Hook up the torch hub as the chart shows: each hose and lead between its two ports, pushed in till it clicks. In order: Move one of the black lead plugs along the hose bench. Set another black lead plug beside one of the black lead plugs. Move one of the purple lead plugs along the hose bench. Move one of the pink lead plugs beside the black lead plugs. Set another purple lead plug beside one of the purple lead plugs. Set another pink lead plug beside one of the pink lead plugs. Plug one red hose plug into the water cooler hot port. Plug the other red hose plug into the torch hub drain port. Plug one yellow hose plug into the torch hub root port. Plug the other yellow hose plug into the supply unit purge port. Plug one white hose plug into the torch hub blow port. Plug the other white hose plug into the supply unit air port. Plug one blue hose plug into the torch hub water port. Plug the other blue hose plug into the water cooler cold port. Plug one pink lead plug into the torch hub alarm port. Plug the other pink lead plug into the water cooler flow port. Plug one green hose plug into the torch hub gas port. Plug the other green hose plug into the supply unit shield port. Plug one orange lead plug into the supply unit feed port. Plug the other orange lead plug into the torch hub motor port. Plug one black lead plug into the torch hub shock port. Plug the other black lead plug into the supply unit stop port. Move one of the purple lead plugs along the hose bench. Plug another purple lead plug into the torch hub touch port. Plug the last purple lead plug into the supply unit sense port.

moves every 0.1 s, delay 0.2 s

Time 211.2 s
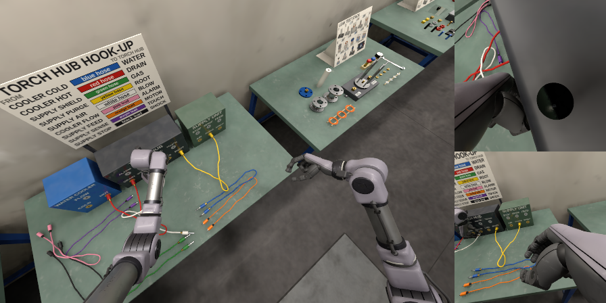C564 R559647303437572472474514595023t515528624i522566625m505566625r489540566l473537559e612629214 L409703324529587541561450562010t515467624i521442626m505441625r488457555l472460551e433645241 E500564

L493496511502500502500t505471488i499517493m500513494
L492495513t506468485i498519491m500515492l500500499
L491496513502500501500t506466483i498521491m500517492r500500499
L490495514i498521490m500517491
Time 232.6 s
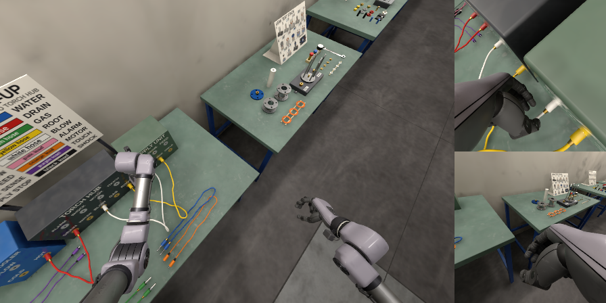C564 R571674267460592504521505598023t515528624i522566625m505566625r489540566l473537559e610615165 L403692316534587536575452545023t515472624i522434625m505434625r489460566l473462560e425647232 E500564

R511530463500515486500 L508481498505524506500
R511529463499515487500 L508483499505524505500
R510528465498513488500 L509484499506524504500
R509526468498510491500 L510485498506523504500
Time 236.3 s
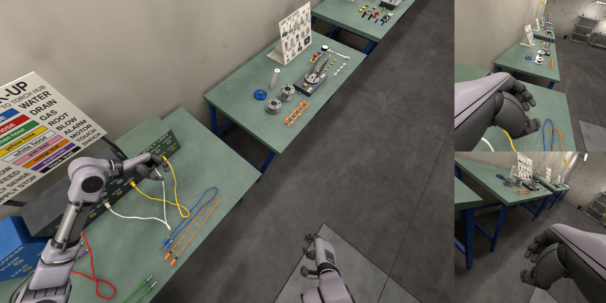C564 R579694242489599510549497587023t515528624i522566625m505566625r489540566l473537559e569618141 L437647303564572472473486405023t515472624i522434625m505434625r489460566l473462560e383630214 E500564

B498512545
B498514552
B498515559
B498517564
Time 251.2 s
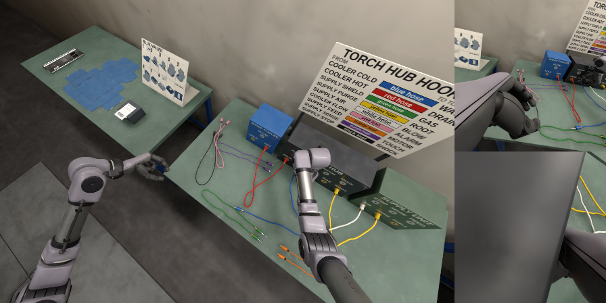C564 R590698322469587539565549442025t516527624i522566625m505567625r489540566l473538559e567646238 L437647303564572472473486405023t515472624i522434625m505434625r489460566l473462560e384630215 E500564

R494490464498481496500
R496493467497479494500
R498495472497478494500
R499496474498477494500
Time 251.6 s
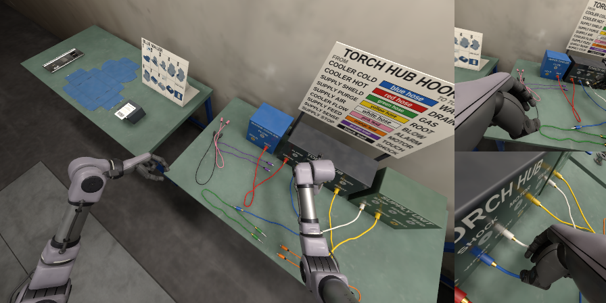C564 R588693306467590528581543459023t515528624i522566625m505566625r489540566l473538560e566650223 L437647303564572472473486405023t515472624i522434625m505434625r489460566l473462560e384630215 E500564

R500497474499477494500
R498498474499477494500
R496499475500477494500
R496499474501478493500
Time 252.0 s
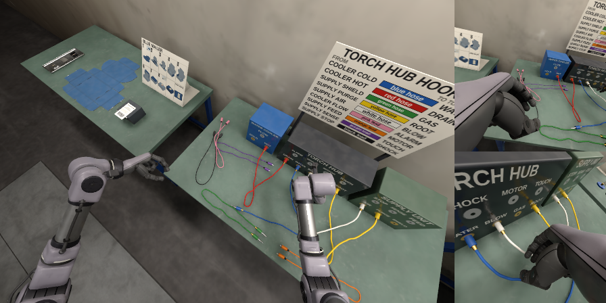C564 R587692295468594514593534488023t515528624i522566625m505566625r489540566l473538560e565652210 L437647303564572472473486405023t515472624i522434625m505434625r489460566l473462560e384630215 E500564

R496500474501478494500
R495500474501478494500
R495500473502478494500
R495500472503478494500
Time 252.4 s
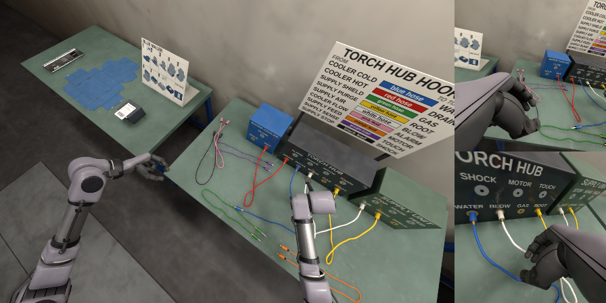C564 R585692282475597505594523524023t515528624i522566625m505566625r489540566l473538560e562651195 L437647303564572472473486405023t515472624i522434625m505434625r489460566l473462560e384630215 E500564

R495500472504478495500
R495500472504478495500
R495501471504478495500
R495502470504478496500
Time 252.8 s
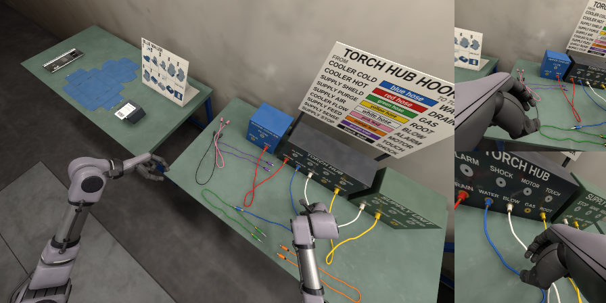C564 R584692271481598503585515551023t515528624i522566625m505566625r489540566l473538560e562646176 L437647303564572472473486405023t515472624i522434625m505434625r489460566l473462560e384630215 E500564

R495502469505478496500
R496501469505479496500
R496502466505480497500
R496503465506480498500
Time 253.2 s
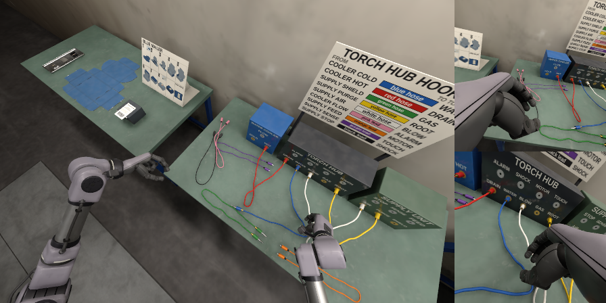C564 R582692258487599504565506576023t515528624i522566625m505566625r489540566l473538560e565634156 L437647303564572472473486405023t515472624i522434625m505434625r489460566l473462560e384630215 E500564

R495504465505482499500
R495504468504485499500
R496503476503490499500
R498502484502494500500
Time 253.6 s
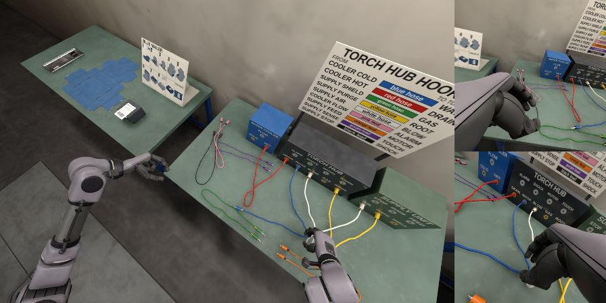C564 R580693244489599507542498591023t515528624i522566625m505566625r489540566l473538560e573618142 L437647303564572472473486405023t515472624i522434625m505434625r489460566l473462560e384630215 E500564

R499501492
hold
hold
hold
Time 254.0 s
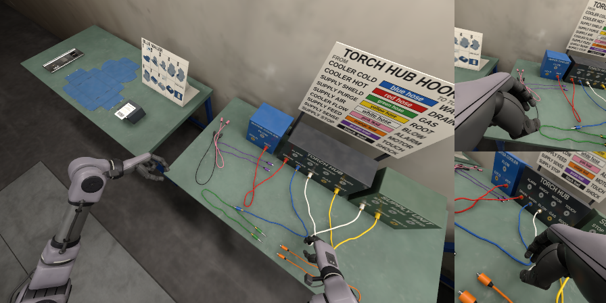C564 R579694240488599508537496593023t515528624i522566625m505566625r489540566l473538560e575613139 L437647303564572472473486405023t515472624i522434625m505434625r489460566l473462560e384630215 E500564

hold
B503505500
B509515501
B515527502
B521536503
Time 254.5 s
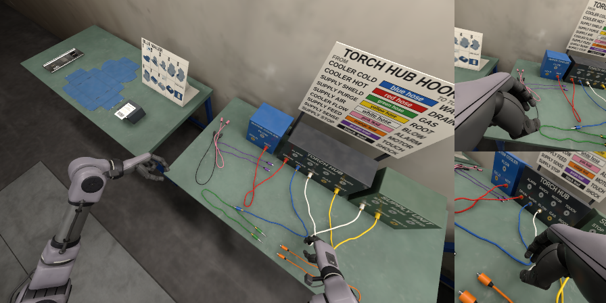C564 R580694239488599508537497593023t515528624i522566625m505566625r489540566l473538560e574613140 L438647303564572472473486405023t515472624i522434625m505434625r489460566l473462560e383630216 E500564

B526544504
B530551505
B532556505
B532557505
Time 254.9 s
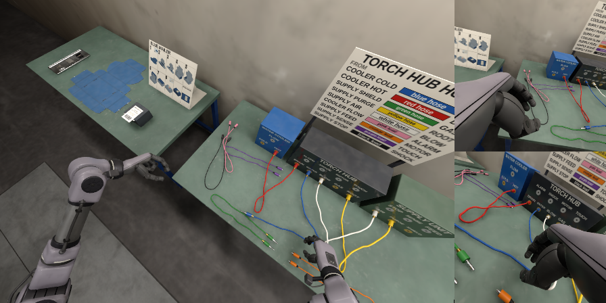C564 R580694240488599508537497593023t515528624i522566625m505566625r489540566l473538560e575613139 L437647303564572472473486405023t515472624i522434625m505434625r489460566l473462560e384630215 E500564

B532557505
B532555505
B529550505
B526545504
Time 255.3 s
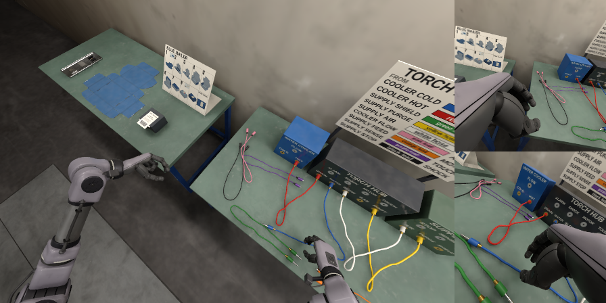C564 R579694240488599508537497593023t515528624i522566625m505566625r489540566l473538560e573613141 L437647303564572472473486405023t515472624i522434625m505434625r489460566l473462560e382630216 E500564

B521536503
B516527502
B509515501
hold
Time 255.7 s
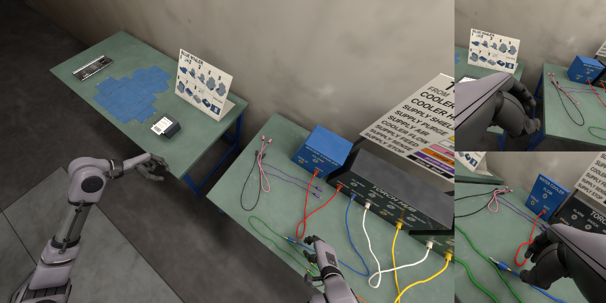C564 R579694240488599508537497593023t515528624i522566625m505566625r489540566l473538560e576614139 L437647303564572472473486405023t515472624i522434625m505434625r489460566l473462560e384630215 E500564

hold
hold
hold
hold
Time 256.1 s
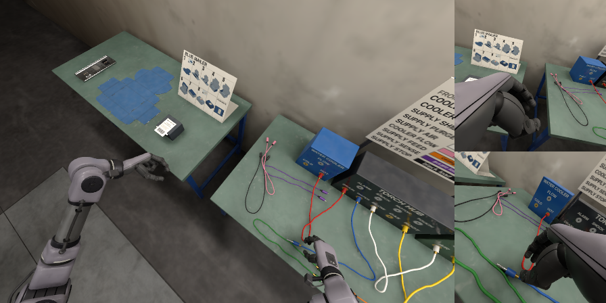C564 R579694240488599508537497593023t515528624i522566625m505566625r489540566l473538560e575613139 L437647303564572472473486405023t515472624i522434625m505434625r489460566l473462560e384630215 E500564

hold
R501508500t500501500m500499500
R503516500t500504500i500496500m500495500
R505522500500501500500t500503499i500499500m500498499
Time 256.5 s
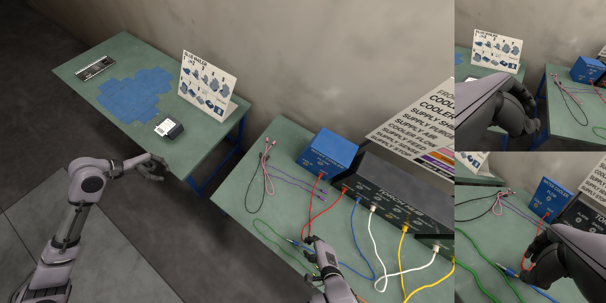C564 R579694240488599508537497593023t515528624i522566625m505566625r489540566l473538560e575614139 L437647303564572472473486405023t515472624i522434625m505434625r489460566l473462560e384630215 E500564

R508525499500502500500t500508498i500496499m500496498r500501499l500500498
R508527498t500502500i500498500m500499500r500500501l500499500
R507526499500501500500t500501500i500499500m500499500r500501500
R504521500t500505499i500497500m500497500r500500498l500500499
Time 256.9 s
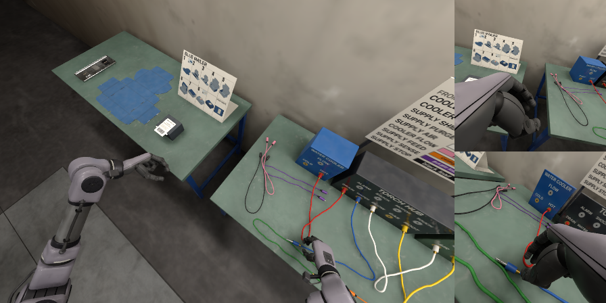C564 R582704239488599509539497592013t515534623i522562625m505562624r489540565l473538559e575618143 L437647303564572472473486405023t515472624i522434625m505434625r489460566l473462560e384630215 E500564

R501517500t500498500i500501500m500501500r500500501l500501500
R500510500t500503500i500498500m500499500r500499500
Rt500497502i500501501m500501501r500500501l500500501
Rt500498501
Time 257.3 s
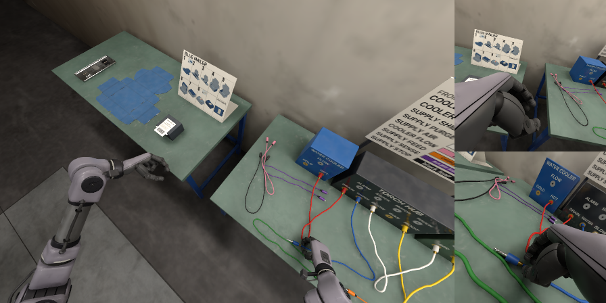C564 R583713239488599509539497592012t515535623i522561625m505561625r489540566l473538559e574622145 L437647303564572472473486405023t515472624i522434625m505434625r489460566l473462560e384630215 E500564

hold
hold
hold
hold
R501500499
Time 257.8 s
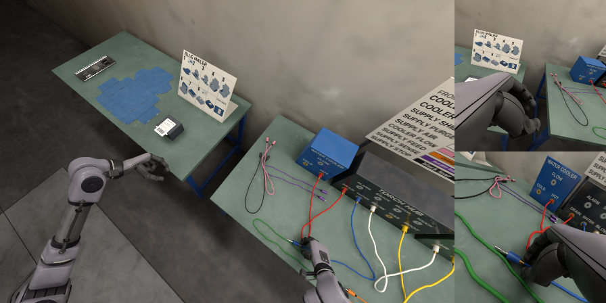C564 R583713239488599509540497592014t515533624i522561626m505561625r489540566l473538559e574622145 L437647303564572472473486405023t515472624i522434625m505434625r489460566l473462560e384630215 E500564

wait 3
Rt500499500i500501500m500501500
Rt500495500i500504500m500505500
hold
Rt500497500
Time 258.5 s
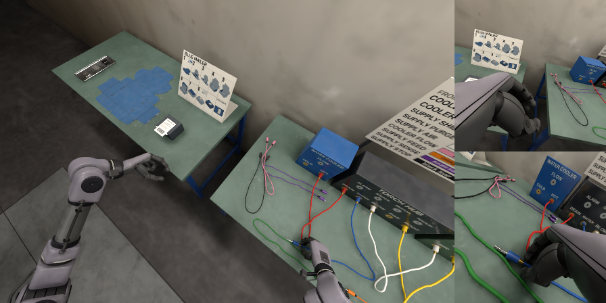C564 R583713239488599509540497592016t515531624i522562626m505562625r489540566l473538559e574622145 L437647303564572472473486405023t515472624i522434625m505434625r489460566l473462560e384630215 E500564

hold
hold
R499500501
R495500503
